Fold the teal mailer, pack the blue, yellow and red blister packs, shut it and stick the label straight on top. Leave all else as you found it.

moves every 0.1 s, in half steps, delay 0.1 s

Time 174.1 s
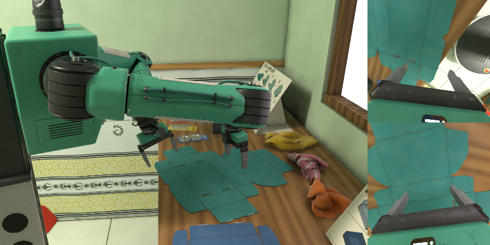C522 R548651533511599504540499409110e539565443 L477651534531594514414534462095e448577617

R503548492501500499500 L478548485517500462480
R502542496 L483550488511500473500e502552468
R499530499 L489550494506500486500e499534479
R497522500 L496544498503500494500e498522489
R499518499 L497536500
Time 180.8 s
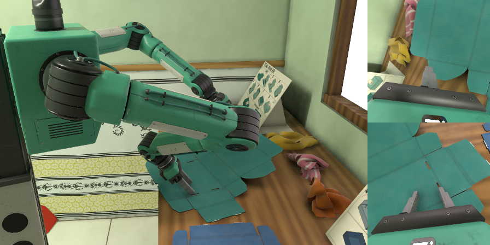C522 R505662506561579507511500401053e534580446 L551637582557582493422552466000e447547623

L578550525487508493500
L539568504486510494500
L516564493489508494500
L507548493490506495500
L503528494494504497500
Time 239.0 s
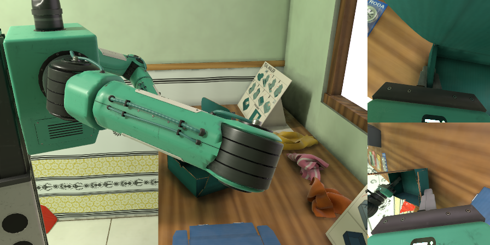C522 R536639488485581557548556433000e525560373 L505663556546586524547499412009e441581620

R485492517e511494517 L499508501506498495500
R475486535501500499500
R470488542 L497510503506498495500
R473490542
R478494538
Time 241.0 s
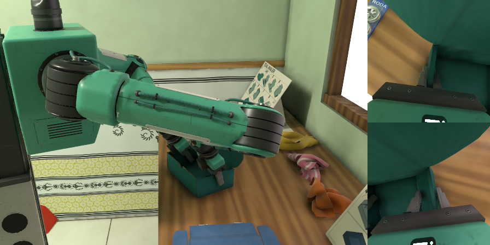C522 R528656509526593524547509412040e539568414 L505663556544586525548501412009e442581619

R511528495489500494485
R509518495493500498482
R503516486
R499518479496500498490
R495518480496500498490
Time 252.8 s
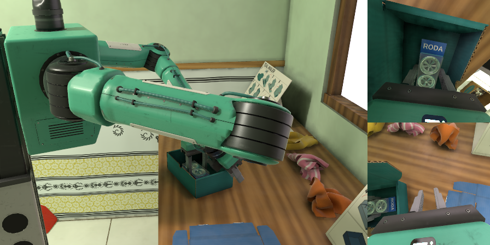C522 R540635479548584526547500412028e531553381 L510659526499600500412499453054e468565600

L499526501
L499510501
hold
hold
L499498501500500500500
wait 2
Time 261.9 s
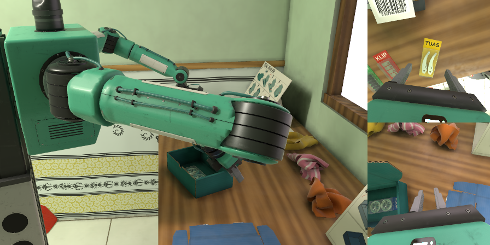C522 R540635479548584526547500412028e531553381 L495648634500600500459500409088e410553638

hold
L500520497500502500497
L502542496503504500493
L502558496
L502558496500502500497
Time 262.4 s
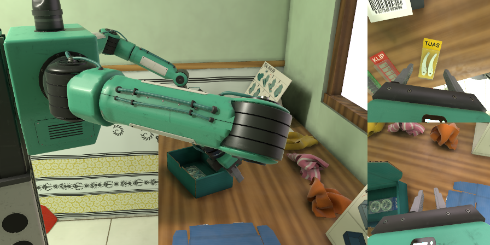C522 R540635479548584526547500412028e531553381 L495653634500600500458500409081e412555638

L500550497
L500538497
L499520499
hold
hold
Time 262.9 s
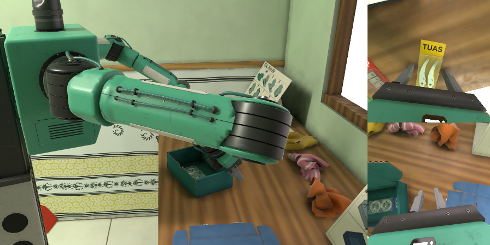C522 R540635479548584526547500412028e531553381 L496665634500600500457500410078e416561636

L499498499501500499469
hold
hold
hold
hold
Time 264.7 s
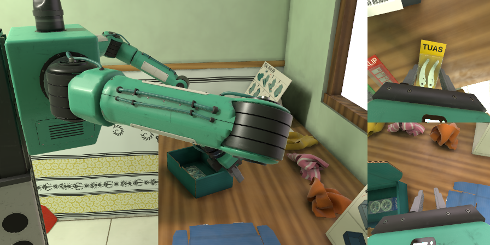C522 R540635479548584526547500412028e531554381 L495657632501600501456501410055e413556637

L474458382499516501500
L475462378500516500500e506480500
L477464376500516500500
L480462376500516500500
L484462375499516501500
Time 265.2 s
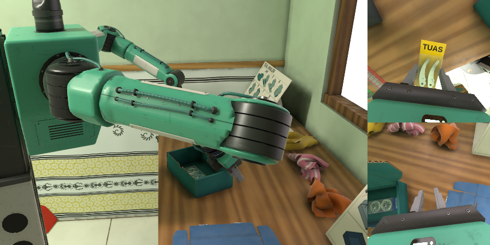C522 R540635479548584526547500412028e531554381 L488645603501600501444501417055e411551638

L488464374499516501500e560490485
L494468374499516501500e571490480
L498472373500518500500e584492473
L507476373500520500500e596498462
L516480375500520500500e606504449
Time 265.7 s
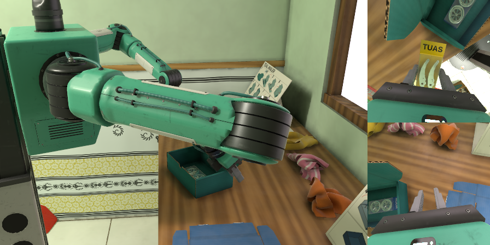C522 R540635479548584526547500412028e531554381 L486636569500600501432501427055e427549633

L532486376499520501500e612502441
L545496381497522500500e611506428
L561508393499524499500
L575518407499526499500
L576526429500522500500
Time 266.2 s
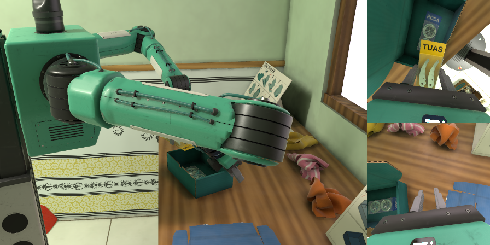C522 R541635479548584526547500412028e531554381 L496634537500600501419500442055e456550616

L569526451499518499500
L540516476499510499500
hold
hold
hold
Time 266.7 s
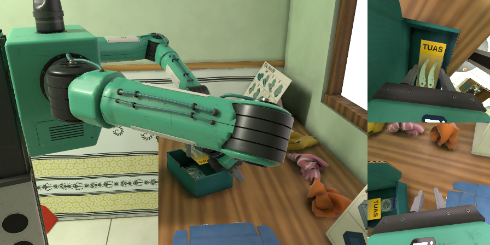C522 R541635479548584526547500412028e531554381 L510640525500600500412500453055e468555603

hold
hold
L499500501
hold
L497500503
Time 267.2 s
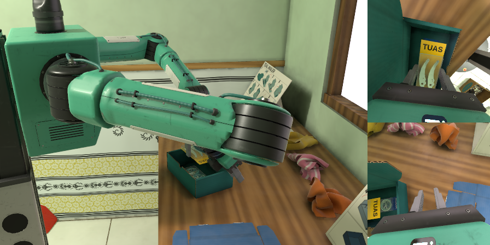C522 R540635479548584526547500412028e531554381 L510640526500600500412500453055e468555603

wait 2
L499498501
hold
L499502501
L501524501
L503550500e506526489
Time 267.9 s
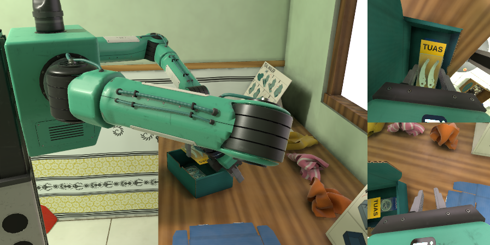C522 R540635479548584526547500412028e531554381 L510640526500600500412500453055e467556603

L503562500e506534486
L501560501e503534489
L497554500
L497546500
L497534503
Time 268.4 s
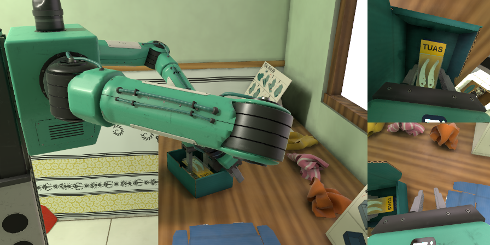C522 R540635479548584526547500412028e531554381 L511656526500600500412500453055e469564600

L496520501
L499506501
hold
hold
L497498500
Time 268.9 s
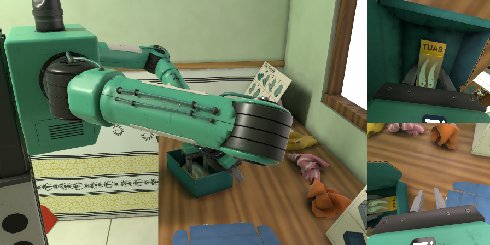C522 R540635479548584526547500412028e531554381 L511661526500600500412500453055e469567600

hold
hold
hold
L497496500
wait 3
L497498500500500500519
hold
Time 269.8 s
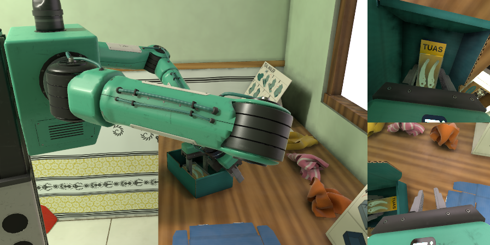C522 R540635479548584526547500412028e531554381 L511661526500600500412500453059e469567600

hold
hold
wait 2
L499474501
L499432501
L488400508499498499500e491440525
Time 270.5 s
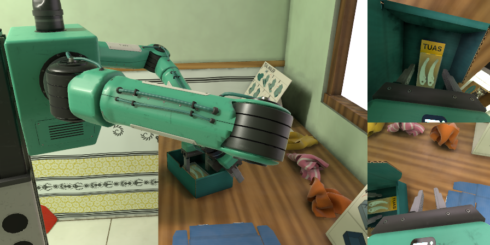C522 R541635479548584526547500412028e531554381 L511657526500600500412500453074e469566600

L474394519500494500500e482434533
L451422541500488500503e459452553
L424468568500482500500e433474572
L414500592500476500500
L419510607500472500500
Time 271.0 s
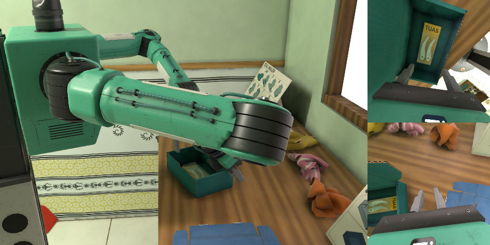C522 R540635479548584526547500412028e531553381 L499639537501600500417501444077e459553612

L434512614499470501503
L451510620500468503500e392496563
L468510626501468501500e394492553
L482510630501470501500e403490542
L492510631501470501504e414494531
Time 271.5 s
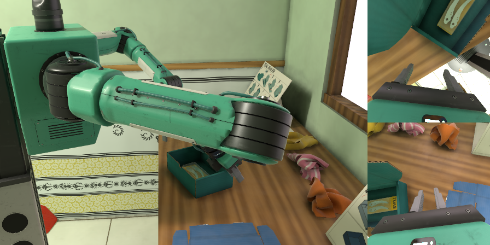C522 R540634479548584526547500412028e531553381 L486642569500600500437500423080e430552632

L502508630500468500500e427498522
L510506630500468500500e443496515
L515508629501470499500
L516506628501470499503
L517506626501470501500
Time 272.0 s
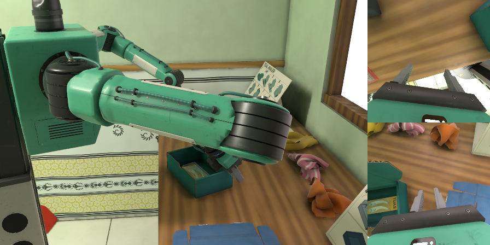C522 R540635479548584526547500412028e531553381 L488644605500600500461500408087e411551638

L519506628501470501500
L519506628501468499500e500502500
L516506628501468499500e511502498
L513504628501468499500e519506496
L507504628501468499500
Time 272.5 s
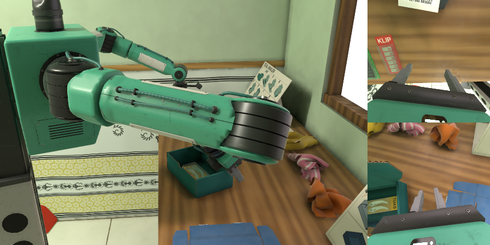C522 R540634479548584526547500412028e531553381 L494646640500600499490499401087e408553638

L503506629501468501500
L499504616501470501500
L499502595501476499500
L498500562501484499500
L498500527
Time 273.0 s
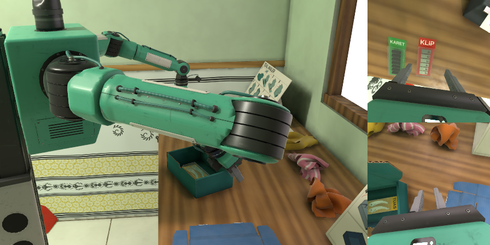C522 R540635479548584526547500412028e531553381 L495648670500600499516499401087e414557637

L500498503
hold
hold
hold
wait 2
L500496494
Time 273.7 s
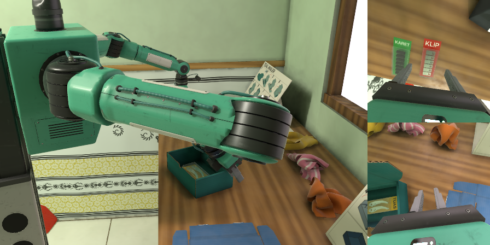C522 R540635479548584526547500412028e531553381 L495648672500600500518500402087e415558636

hold
hold
hold
L500520497500498500497
L502542496e524520491
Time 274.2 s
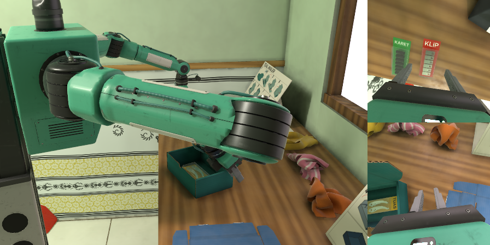C522 R540635479548584526547500412028e531553381 L495648672500600500518500402087e415558636

L503558497501500499497e531528490
L501558499501500499494
L499552499
L497540497
L497520497
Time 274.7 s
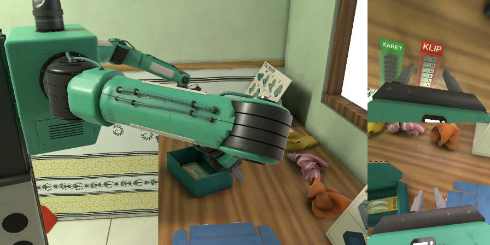C522 R540635479548584526547500412028e531554381 L496664672500600500518500402078e421565634

hold
hold
L499498499501500501469
L499498499
L500496497500500500500
hold
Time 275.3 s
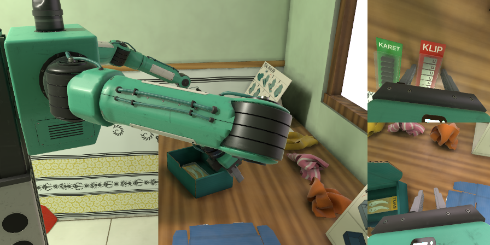C522 R540635479548584526547500412028e531554381 L496665672500600500519500402058e422567633

hold
hold
L499498499
hold
hold
L497456491500502500500
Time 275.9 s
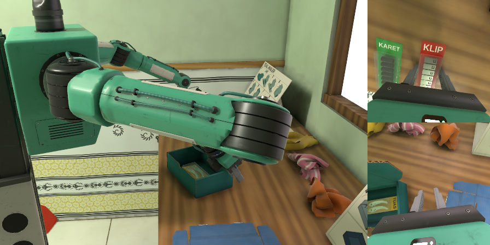C522 R540635479548584526547500412028e531554381 L496665672500600500519500402054e422567633

L498420477500506500500
L499424441500514500500e466448516
L497450401500522500500e468458513
L495466381500526500500e471472510
L491472377500528500500e476476506
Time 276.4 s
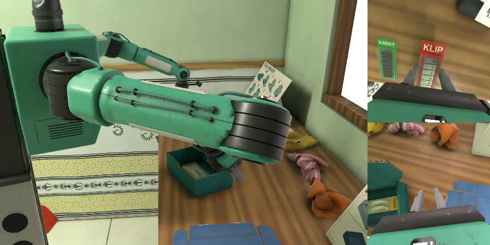C522 R540635479548584526547500412028e531554381 L495652660500600501509501400054e413557637

L487474375499528501500
L485472376497528500500
L481472378499528501500
L481468378500528500500
L480470379500528500500e508484500
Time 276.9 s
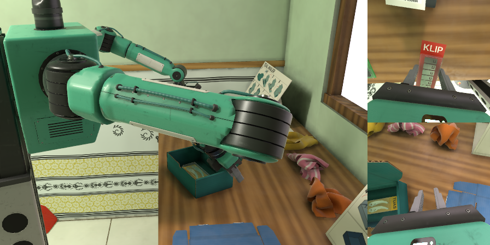C522 R540635479548584526547500412028e531553382 L492645627500600501483501402054e407552639

L481470378499526501500
L481468378499526501500
L484468378499528501500
L487472378500530500500e548490490
L491474377500530500500e563492485
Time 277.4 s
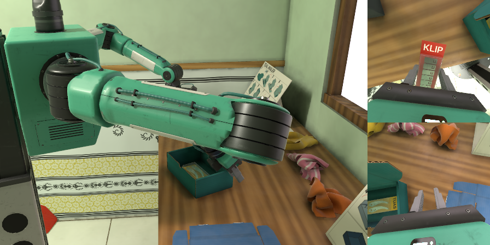C522 R540634479548584526547500412028e531554381 L487637595500600501458501409054e411549638

L498478375499528501500e580492477
L505482374499528501500e593498470
L515486376500530500500e603500458
L525496378499532499500e609506450
L540504385497532500500e612512438
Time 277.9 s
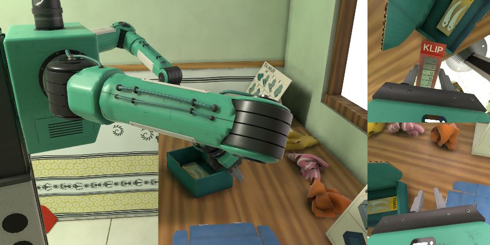C522 R540634479548584526547500412028e531553382 L487632561500600501435501424054e433547631

L554508391499530501500e614510426
L568518400500530500500
L575524410499528499500
L572528427499524499500
L561526448500518497500
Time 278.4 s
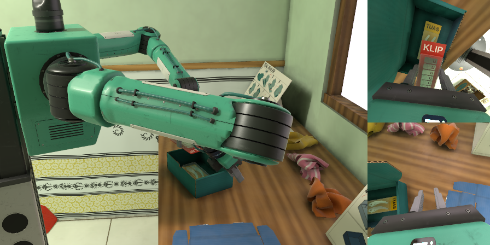C522 R541635479548584526547500412028e531554381 L503636533499600501416500445054e461551611

L535514473500510497500
L511502495
L500498503
hold
hold
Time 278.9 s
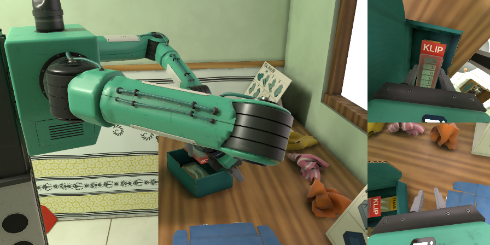C522 R540635479548584526547500412028e531554381 L511639526500600501412501453054e468554602

hold
hold
L497498503
L497498506
L497500506
hold
